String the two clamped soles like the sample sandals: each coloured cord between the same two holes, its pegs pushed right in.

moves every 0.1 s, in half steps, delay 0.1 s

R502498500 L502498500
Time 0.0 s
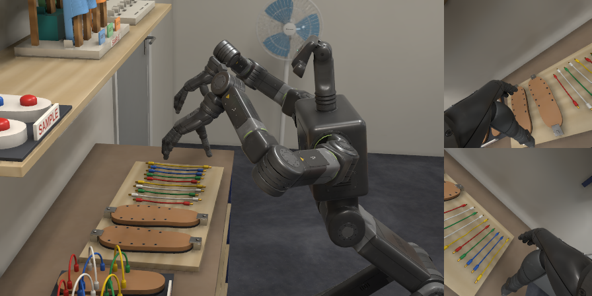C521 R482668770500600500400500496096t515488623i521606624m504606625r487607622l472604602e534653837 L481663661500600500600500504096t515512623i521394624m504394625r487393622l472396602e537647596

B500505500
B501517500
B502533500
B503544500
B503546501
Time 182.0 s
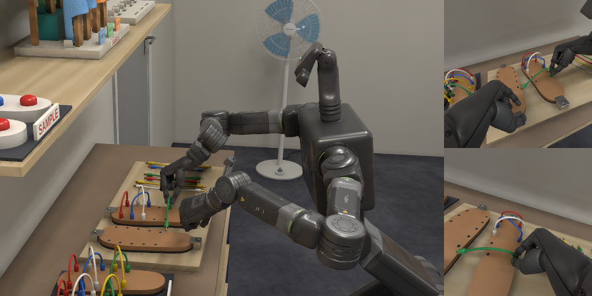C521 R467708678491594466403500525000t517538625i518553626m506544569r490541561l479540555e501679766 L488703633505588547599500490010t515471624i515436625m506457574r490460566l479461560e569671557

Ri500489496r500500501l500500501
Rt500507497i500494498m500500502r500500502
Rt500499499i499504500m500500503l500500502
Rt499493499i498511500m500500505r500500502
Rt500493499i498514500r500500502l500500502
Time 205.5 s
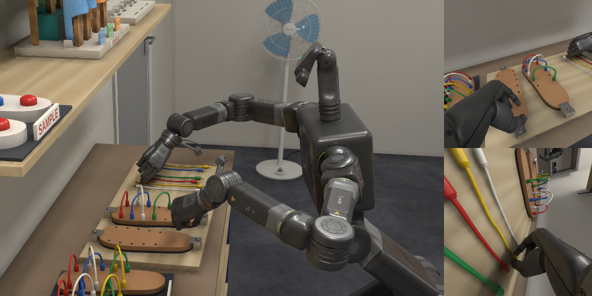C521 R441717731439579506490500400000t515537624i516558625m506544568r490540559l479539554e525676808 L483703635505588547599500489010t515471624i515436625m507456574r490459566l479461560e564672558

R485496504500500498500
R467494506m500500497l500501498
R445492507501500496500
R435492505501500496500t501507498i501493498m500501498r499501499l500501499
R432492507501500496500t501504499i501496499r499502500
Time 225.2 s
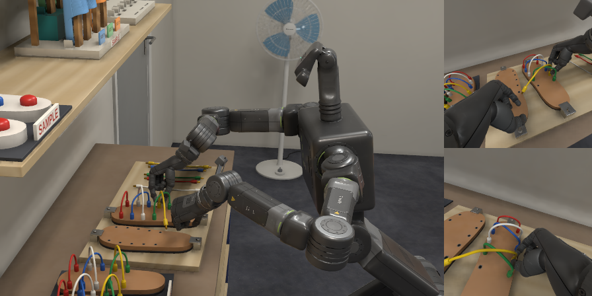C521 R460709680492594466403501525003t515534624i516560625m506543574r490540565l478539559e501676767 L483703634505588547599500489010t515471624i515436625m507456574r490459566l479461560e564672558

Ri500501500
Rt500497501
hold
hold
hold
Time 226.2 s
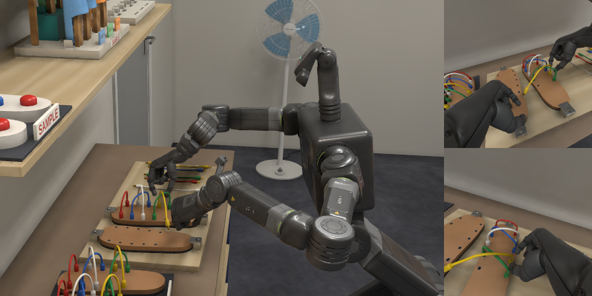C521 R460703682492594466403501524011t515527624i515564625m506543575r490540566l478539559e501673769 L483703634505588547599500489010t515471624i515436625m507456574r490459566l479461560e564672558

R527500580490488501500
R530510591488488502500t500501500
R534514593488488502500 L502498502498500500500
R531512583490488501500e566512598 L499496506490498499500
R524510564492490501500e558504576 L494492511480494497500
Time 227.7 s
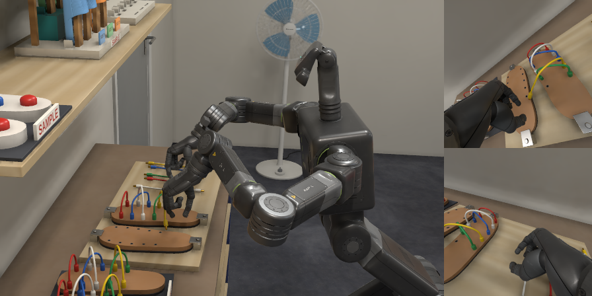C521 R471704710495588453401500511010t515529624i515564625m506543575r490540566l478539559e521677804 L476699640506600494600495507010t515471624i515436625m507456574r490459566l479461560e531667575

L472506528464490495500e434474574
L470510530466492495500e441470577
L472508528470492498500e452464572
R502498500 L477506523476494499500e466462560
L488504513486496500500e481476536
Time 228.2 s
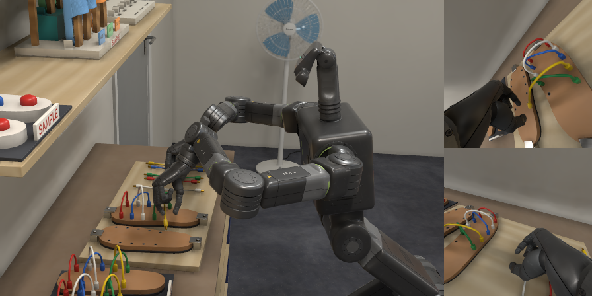C521 R471704710495588453401500511009t515529624i515564625m506543575r490540566l478539559e521677804 L468701647511593465598495517010t515471624i515436625m507456574r490459566l479461560e516659594

hold
L502500498
hold
hold
hold
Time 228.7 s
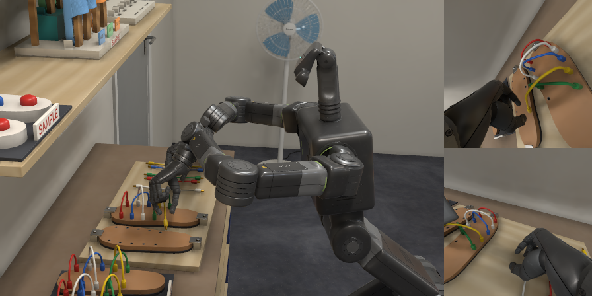C521 R471703710495588453401500511009t515529624i515564625m506543575r490540566l478539559e521677804 L466701648511591459598497519010t515471624i515436625m507456574r490459566l479461560e513656598

L502500498
R502498498
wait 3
L502508498
L502516498e500496502
L502522498e500494502
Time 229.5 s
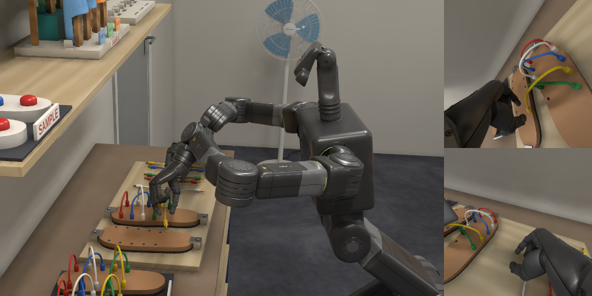C521 R471704710495588453401500511009t515529624i515564625m506543575r490540566l478539559e521677804 L466702648511591459598497519010t515471624i515436625m507456574r490459566l479461560e513657598

L502520498e500494502
L502522498e500502500
L502518498
L502512498
hold
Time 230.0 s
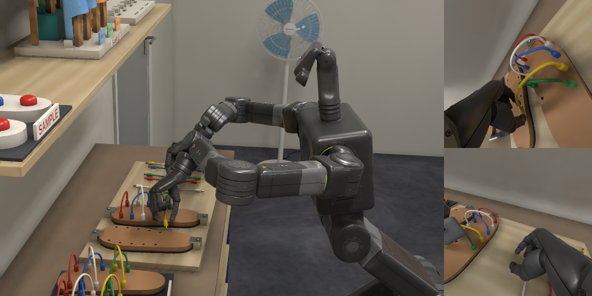C521 R471703710495588453401500511009t515529624i515564625m506543575r490540566l478539559e521677804 L466708648511591459598497519010t515471624i515436625m507456574r490459566l479461560e514656598

hold
hold
Lt500495500i500503500
hold
hold
Lt500496500i500503500
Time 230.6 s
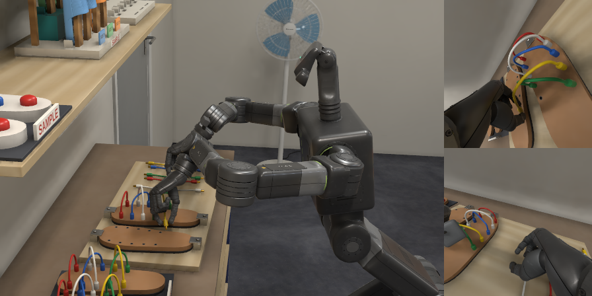C521 R471704710495588453401500511009t515529624i515564625m506543575r490540566l478539559e521677804 L466709648511591459598497519005t515467624i515438625m507456574r490459566l479461560e513657598

Lt500496500
Lt500496500i500503500
Lt500500499i500499500
Lt501495498i501505498m500500499r500500499l500500499
Lt501489496i502511496m500500497r500500497l500500497
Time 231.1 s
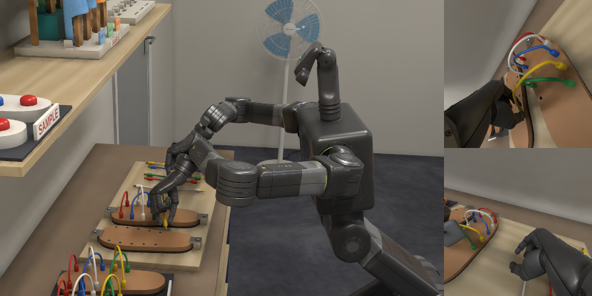C521 R471704710495588453401500511009t515529624i515564625m506543575r490540566l478539559e521677804 L466709648511591459598497519001t515464624i515439625m507456574r490459566l479461560e514657598

Lt501485495i502515495l501500497
Lm500500497r500500497
Li502513496m500500497r500500497l501499498
Lm500500497l500500498
Lm500500497r499500497l500500498
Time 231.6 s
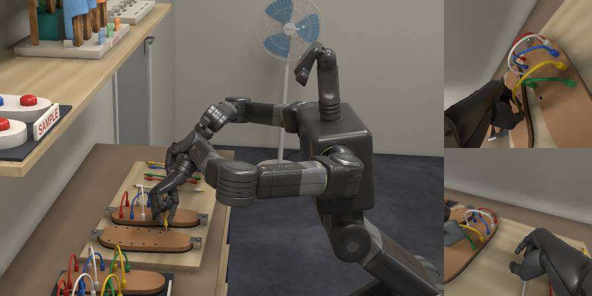C521 R471704710495588453401500511009t515529624i515564625m506543575r490540566l478539559e521677804 L466709648511591459598497519000t515463624i516441625m507456570r491459562l479460556e514657598

Lt502487495m500500497r499500497l500500498
hold
L502492500506502501500m500500497r500499497l500499498
L504480503516502502500
L503470506525504505500m500500497l500499498
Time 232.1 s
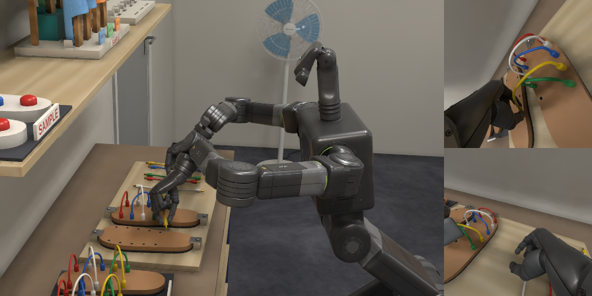C521 R471704710495588453401500511009t515529624i515564625m506543575r490540566l478539559e521677804 L466708648511592462598496518000t515463623i516441625m507456565r490459558l478459553e514657597

L503468508533506507500
L501476510537506507500i502513495m500499498r500499499l500499499
L503488510538506505500
R498498484 L502496512538506505500
R496498455 L502498512537506507500
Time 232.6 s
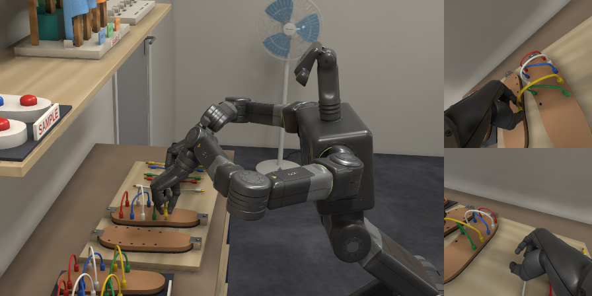C521 R471704709495588453401500511009t515529624i515564625m506543575r490540566l478539559e521677804 L466703652505599491599496512000t515463623i516442625m507455563r490458556l478458551e520659587

R497498449 L500498512537506507500e534520460
R500498470 L501498510537506507500
L502500512538506505500
L504504517538506505500
L502510516533504507500
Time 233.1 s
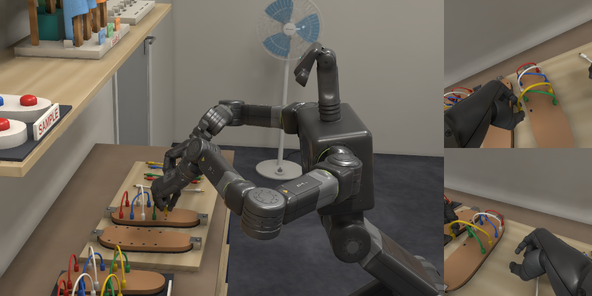C521 R470703702495588453401500511009t515529624i515564625m506543575r490540566l478539559e515678797 L466703656501597525600498506000t515463623i516442625m507455562r490458556l478458551e528665578

L500516514529504506500
L501514510520504503500
L501506504510502501500
hold
hold
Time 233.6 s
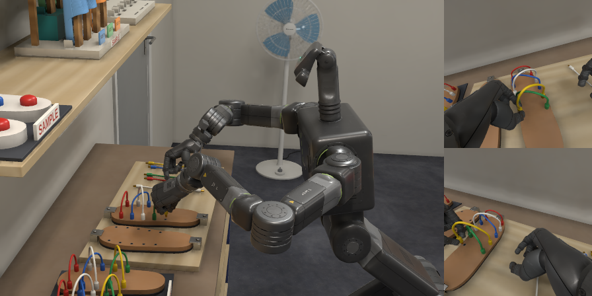C521 R470704702495588453401500511009t515529624i515564625m506543575r490540566l478539559e515678797 L466706660499591542600500503000t515463623i516442625m507455562r490458556l478458551e534672573

hold
L501502504494500503500
L499506506489500505500
L499508506491500505500
L502508502
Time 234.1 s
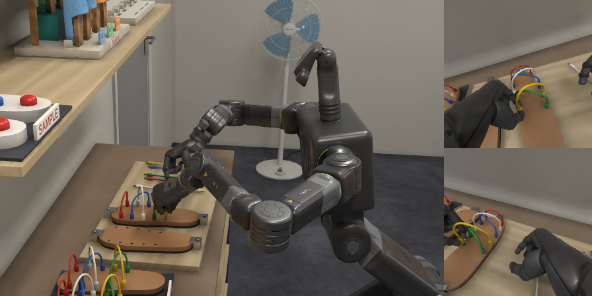C521 R470704702495588453401500511009t515529624i515564625m506543575r490540566l478539559e515678797 L466707660497592538600502503000t515463623i516442625m507455562r490458556l478458551e533672574

L504510501
L502508500
L502506500
hold
hold
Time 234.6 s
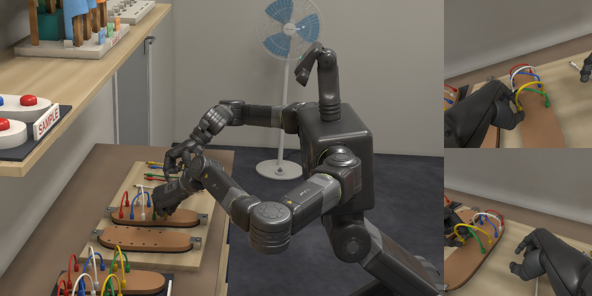C521 R470703702495588453401500511009t515529624i515564625m506543575r490540566l478539559e515678797 L466709660496593537600503503000t515463623i516442625m507455562r490458556l478458551e533673574

L502504500t503479492i504520491m499501501r500499500
L504508499t504473488i505526487
L504512499t503472487
L504514501
L502516500m500499499
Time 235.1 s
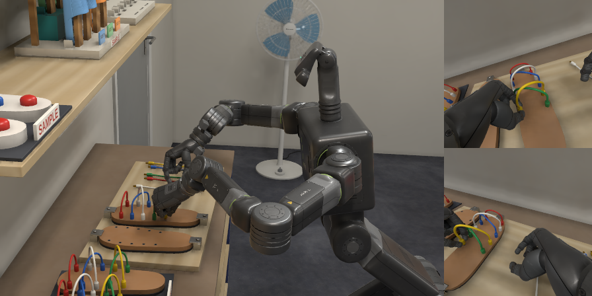C521 R470703702495588453401500511009t515529624i515564625m506543575r490540566l478539559e515678797 L466710660496593538600503503000t515462623i517442624m506456563r490457556l478458551e533673574

L502516498
hold
L504514497
L506514499
hold
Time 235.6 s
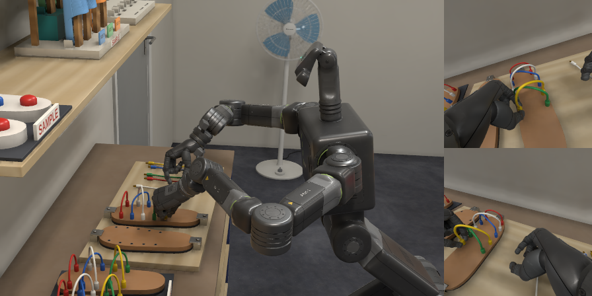C521 R470704702495588453401500511009t515529624i515564625m506543575r490540566l478539559e515678797 L466710660495592538600504503000t515462623i517442624m506455562r490457556l478458551e533674574

L504512503
hold
L502508502
L500502500
L500502500
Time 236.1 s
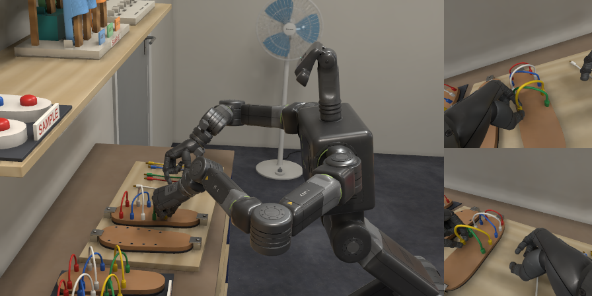C521 R470704702495588453401500511009t515529624i515564625m506543575r490540566l478539559e515678797 L466710660496593538600504503000t515462623i517442624m506455562r490457556l478458551e533674574

hold
hold
Lt503475489i504524489m500501501
Lt502487495i502514495m500500502r500500503l500500502
Lt501501500i500501500m500503507r500503505l501503505
Lt500506501i499496501m500501510r500503509l501502504
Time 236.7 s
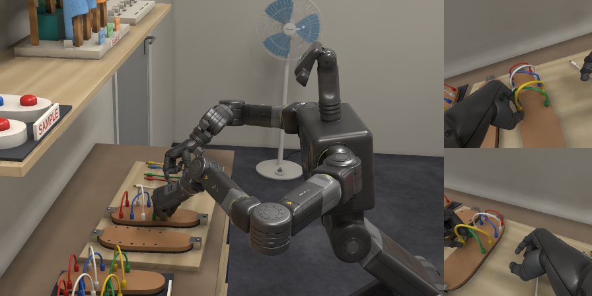C521 R470703702495588453401500511009t515529624i515564625m506543575r490540566l478539559e515678797 L466710660496593537600503503000t515462623i516441625m506455564r490457558l478458552e533673574

Lt500507501l501502506
Lt500506501i499497500
L502494502t500502500i499498500m500500502
L502488500498500498500
L502482502496500497500t500499500m500500501
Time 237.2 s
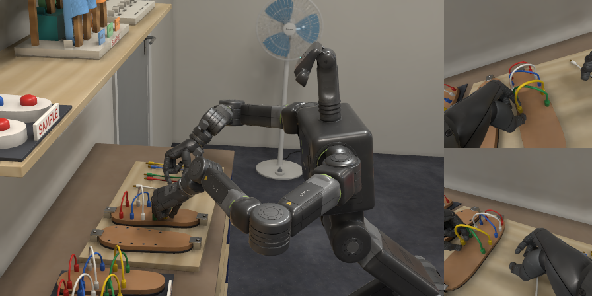C521 R470703702495588453401500511009t515529624i515564625m506543575r490540566l478539559e515678797 L466711660496593537600503503007t515469624i515438625m506457573r490460566l479461559e533674574

L502480502496500497500
L502482502
L502482500498500498500e493484505
L504486501498500498500
L502490500
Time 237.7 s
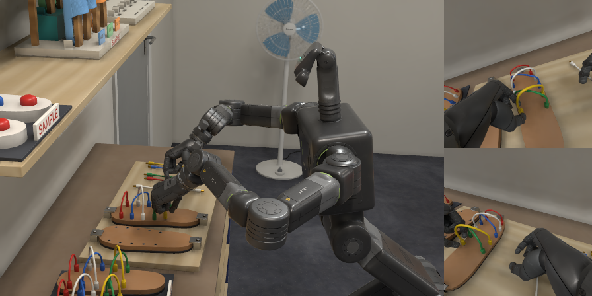C521 R470704702495588453401500511009t515529624i515564625m506543575r490540566l478539559e515678797 L466706660499594535600500503007t515469624i515437625m506456574r490460566l479461559e531671575

Li500501500
hold
hold
L500502500t500495500i501505500
L500504500
Li501505500
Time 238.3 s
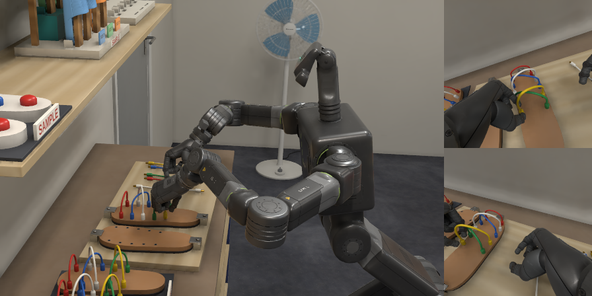C521 R470703702495588453401500511009t515529624i515564625m506543575r490540566l478539559e515678797 L466706660499594535600500503003t515467624i516440626m506456574r490460566l479461559e531670575

Lt500496500i500505500
Lt500496500i500505500
Lt500496500i501506500
Lt500495500i501506499
L502502500t500494499i501507498
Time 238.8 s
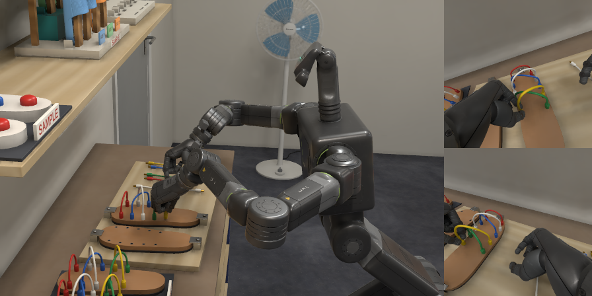C521 R470703702495588453401500511009t515529624i515564625m506543575r490540566l478539559e515678797 L466706660499594535600500503000t515463625i516445626m506456574r490460566l479461559e531670575

L502508500t500492499i500504499
L502516498t500492497i501509497
L503522496t501490497i502511497m500500498r500499498l500500499
L503528496i502512496m500500497l500500498
L502530498r500500497
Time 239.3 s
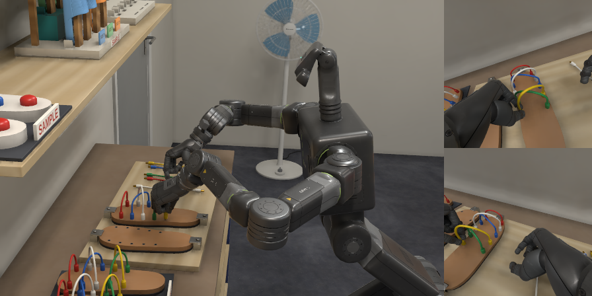C521 R470703702495588453401500511009t515529624i515564625m506543575r490540566l478539559e515678797 L466707660498594535600501503000t515462625i517446626m506456573r490460565l479461559e531671575

L500530500m500500498r500500498
L500530498l500499499
L503522496
L507522495
L509522495
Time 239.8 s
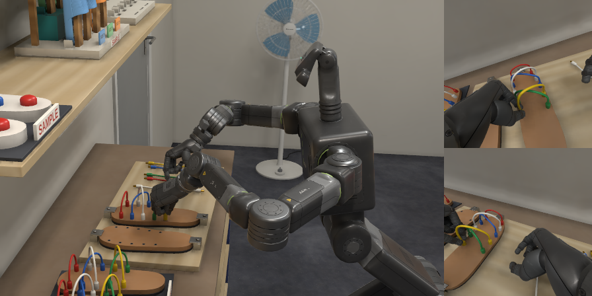C521 R470704702495588453401500511009t515529624i515564625m506543575r490540566l478539559e515678797 L465708660498593536600502503000t515462625i516447626m506456571r490459563l478460557e531672575

L510522497
L510522499
L508522501
L506522503
L504522501
L502520500
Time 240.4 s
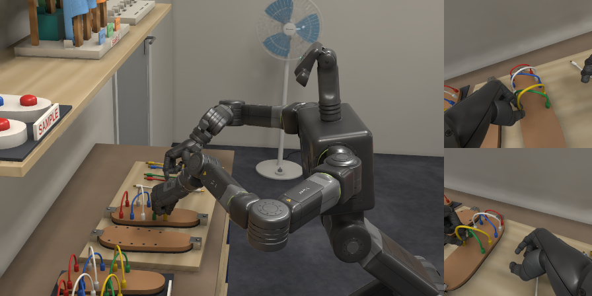C521 R470704702495588453401500511009t515529624i515564625m506543575r490540566l478539559e515678797 L465708660497593535600502503000t515461625i516446626m506456571r490459563l478460556e531672575

L502512500
L504502501
L504502501
L504502501
L506502501498500500500
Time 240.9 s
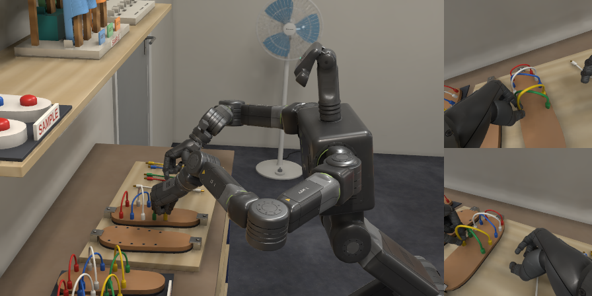C521 R470704702495588453401501511009t515529624i515564625m506543575r490540566l478539559e515678797 L465708660499594535600500503000t515462625i516446626m506456571r490459563l478460556e531671575

hold
hold
Li502511497
Lt500494498i501506498
Lt500503499i500497499m500500502r500500502l500500501
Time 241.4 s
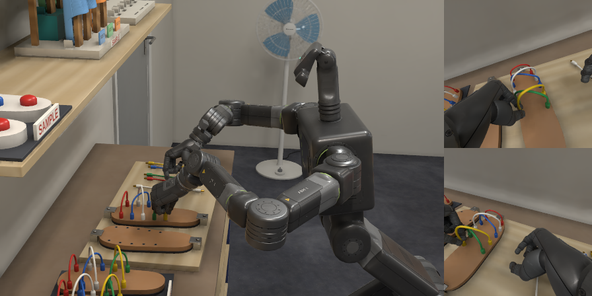C521 R470703702495588453401500511009t515529624i515564625m506543575r490540566l478539559e515678797 L465708660498594534600501503000t515462625i517446626m506456570r490459563l478460556e531671576

Lt500508499i499489500m500500504l500500502
Lt500508499i499488499
Li499490499r500500502
Li499496499l501500501
Li499498500
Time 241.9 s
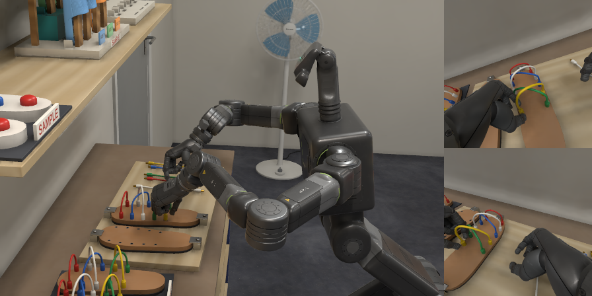C521 R470703702495588453401500511009t515529624i515564625m506543575r490540566l478539559e515678797 L466708660499594534600500503009t515470624i516436625m506456574r490460565l478460558e531671576

Ll500501501
Ll500501501
R502498500
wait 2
Li499498501
L500494500
R497496506505492505500 L501478496
R492494513511484510500 L501460490i499499500
R489490519516478514500 L497448475502500500500i499500500e514474488
R489488521518474517500 L493450459502502500500i500501500
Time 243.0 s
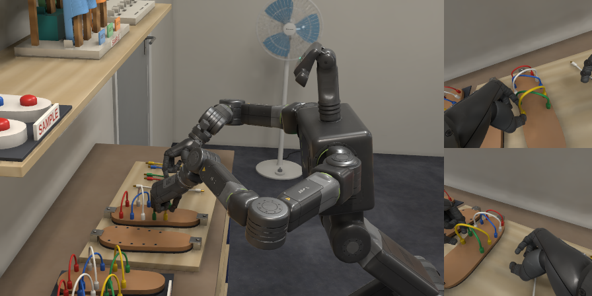C521 R469703703495590456400497505009t515529624i515564625m506543575r490540566l478539559e516677798 L465704659499594534600500503010t515471624i515434626m506456574r490460566l479461560e531670575

R489488521520472517500 L489458434504506501500
R489490521520472515500 L483470415506508499500i500501499
R487490520520472517500 L481474405508508499500
R487490522520472517500 L481476405508506499500i500501500
R489490523520470517500 L479476402508506501500
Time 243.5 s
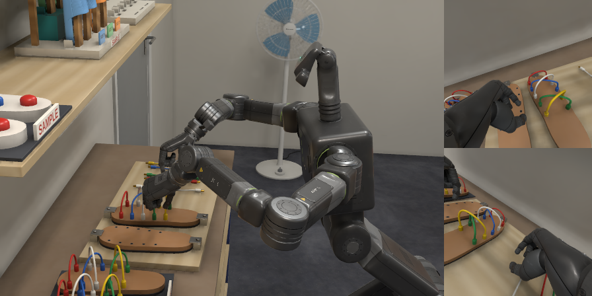C521 R465701709491595471404484479009t515529624i515564625m506543575r490540566l478539559e519674803 L462695642501592538600500498010t515471624i515436625m506456574r490460566l479461560e541667568

R489488523520472517500 L479478402508508501500
R489488523520472517500e512482514 L479478402508508501500e522496489
R489490523520472517500e512482514 L481478405506508501500
R489490523520472517500 L481478415506506501500
R489492523520472517500 L487484434504506499500
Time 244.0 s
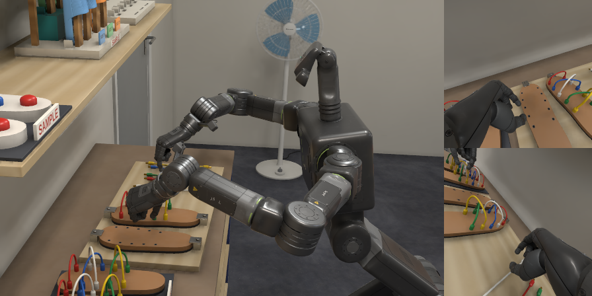C521 R462699715482597486416477451009t515529624i515564625m506543575r490540566l478539559e522670806 L455689616503589545600500492009t515471624i515436626m506456574r490460566l479461560e548667564

R489494525520470517500 L493488465502504500500
R488500527518470517500 L499494490
R488508527518472517500
R488514529520472517500
R486518528520472517500
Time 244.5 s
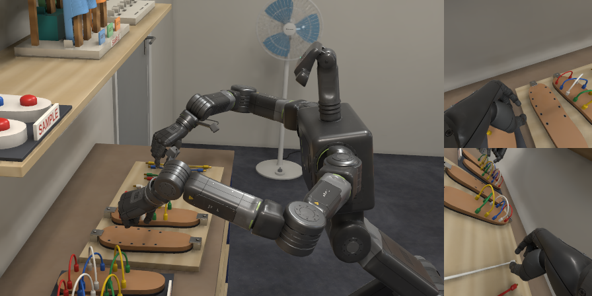C521 R458699722470595497435477428009t515529624i515564625m506543575r490540566l478539559e525669810 L453687607505588547599500489009t515471624i515436626m506456574r490460566l479461560e548667564

R486520528520472517500
R486520528520472517500
R486520528520472517500
R486520528520472517500
R488520531520470517500
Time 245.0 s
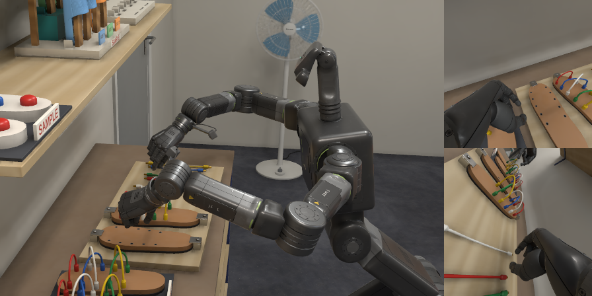C521 R453704729456590505459484410009t515529624i515564625m506543575r490540566l478539559e529669812 L453687607505588547599500489009t515471624i515436626m506456574r490460566l479461560e548667564

R486520530520470517500
R486520530520472517500
R488516527518476517500
R491512521515480512500
R496508512509488507500 L502498500
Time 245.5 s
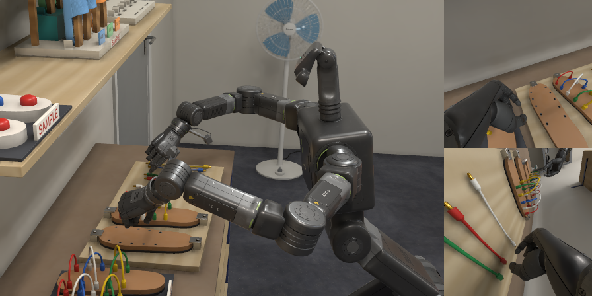C521 R449709737442581507484497401009t515529624i515564625m506543575r490540566l478539559e532671814 L453687607505588547599500489009t515471624i515436626m506456574r490460566l479461560e548667564

R499502504
hold
hold
R504516501498498500500t500502500i500499500e500500500
R504534501498496500500m500500499
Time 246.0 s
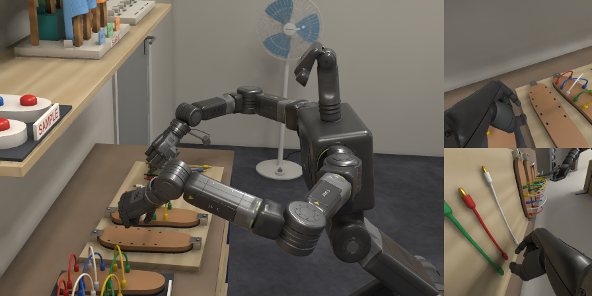C521 R448710738439579507489500401009t515529624i515564625m506543575r490540566l478539559e532671815 L453687607505588547599500489009t515471624i515436626m506456574r490460566l479461560e548667564

R504536503t500508498i501494498m500500498r500500499l501500499
R502526500t499500500i500501500m499500500r499500500l500500501
R502512500t500505499i500496499m500500499r500500499l501500500
Rt501509498i501492498m500500497r500500497l500501498
Rt502513496i502488496l501500497
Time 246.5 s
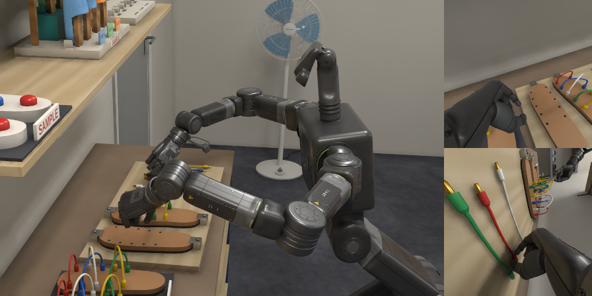C521 R448717738439579505491500400003t515534624i516560624m506543573r490540565l479539559e532673815 L453687607505588547599500489009t515471624i515436626m506456574r490460566l479461560e548667564

Rt501508497i501492498m500500497r500500497
Rt501501500i500499500m500500497r500500497l501500498
Rm500500497l500500498
Rm500500497r500501497l500500498
Rt500503499i500498500m500500497l500501498
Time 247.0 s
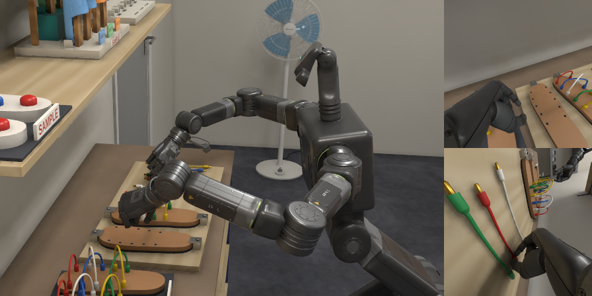C521 R448717738439579505491500400001t515535624i516559624m506544568r490540561l479539555e532673815 L453687607505588547599500489009t515471624i515436626m506456574r490460566l479461560e548667564

Ri500499500
Rt501504499i501497499m500501499r499501499
Rt501505499i500496499m500501499r499501499l500501499
Rt501506498i501495498m500501498r500501498
R498498502t501506498i501494498r500501498l500501498
R479496503t501507498i501493498m500500498
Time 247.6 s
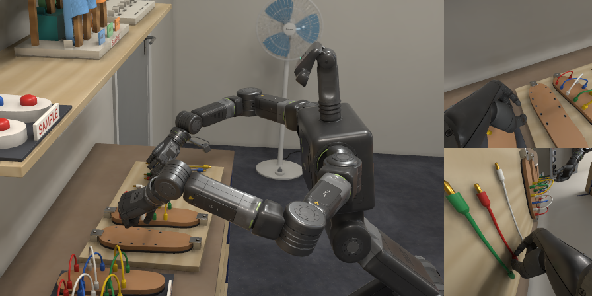C521 R448717738439579505491500400001t515536623i516559624m507545565r490542558l478541553e532673815 L453687607505588547599500489009t515471624i515436626m506456574r490460566l479461560e548667564

R457492504500500498500t501506498i501494498r500501499
R437492506501500496500t501505499i501496499
R425492506501500496500t500501500i500499500
R420494507499500496500m500500502r500500501l500499501
R420496507499500496500t500502500i500498500r500499502e450502449
